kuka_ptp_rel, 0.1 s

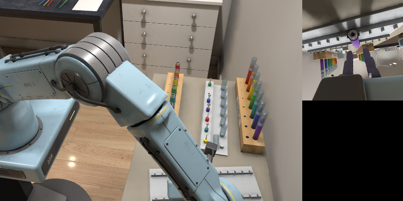R joints 22 57 0 81 12 88 11, 600 -89 54, -13 69 -71, -98 -19 0, 24. Torso joints 506. Camera 546 -500 684, -11 74 -67, 99 15 1

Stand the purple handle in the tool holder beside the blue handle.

PTP_REL {A1 0.02, A2 0.47, A3 -0.01, A4 0.02, A5 0.26, A6 -0.47, A7 -0.15}
